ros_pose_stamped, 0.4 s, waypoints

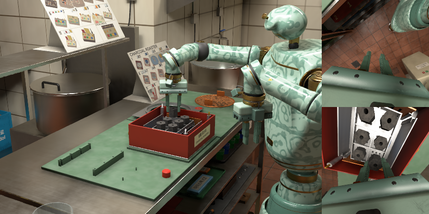R 535 -121 992, 0 0 -100, 99 -13 0, 34. L 368 343 1038, 0 0 -100, -99 -13 0, 25. Base. Camera 818 1520 1567, -13 -94 -32, -99 14 -1
right_pose: {position: {x: 0.5347, y: -0.1210, z: 0.9919}, orientation: {x: 0.751, y: 0.661, z: -0.001, w: 0.001}}
right_gripper: {position: 0.0337}
left_pose: {position: {x: 0.3677, y: 0.3430, z: 1.0378}, orientation: {x: -0.752, y: 0.659, z: 0.000, w: 0.001}}
left_gripper: {position: 0.0255}
base: {forward: 0.0000, left: 0.0000, turn_left: 0.000}

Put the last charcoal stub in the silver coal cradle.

right_pose: {position: {x: 0.5352, y: -0.1210, z: 0.9888}, orientation: {x: 0.750, y: 0.661, z: -0.001, w: 0.001}}
right_gripper: {position: 0.0287}
left_pose: {position: {x: 0.3675, y: 0.3433, z: 1.0378}, orientation: {x: -0.752, y: 0.659, z: 0.000, w: 0.002}}
base: {forward: 0.0000, left: -0.0001, turn_left: 0.001}
